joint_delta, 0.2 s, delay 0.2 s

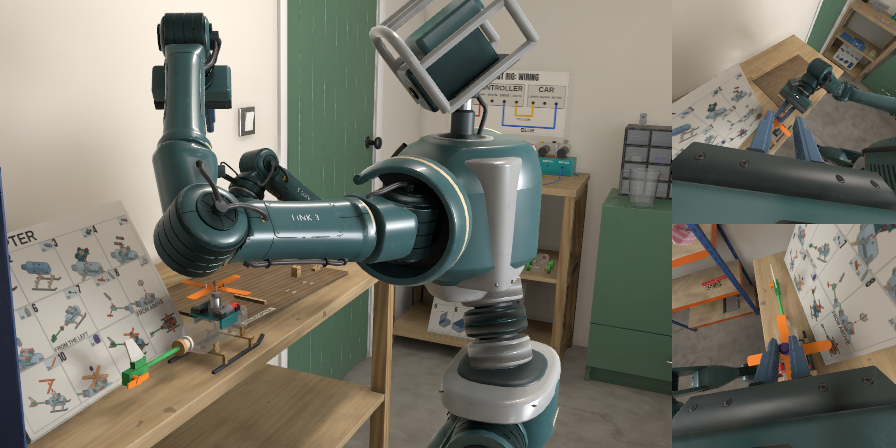R joints 54 9 -42 99 -111 88 -21, 450 86 1045, 4 70 -71, 100 -5 1, 15. L joints 100 65 -50 110 -62 81 -1, 404 195 1300, 39 -67 -63, -86 -52 2, 27. Torso joints 410. Base. Camera -267 1161 1423, 39 -89 -24, -91 -41 2

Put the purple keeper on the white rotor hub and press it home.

R478495498496485490482485 L500500500499500500500500 B500500500
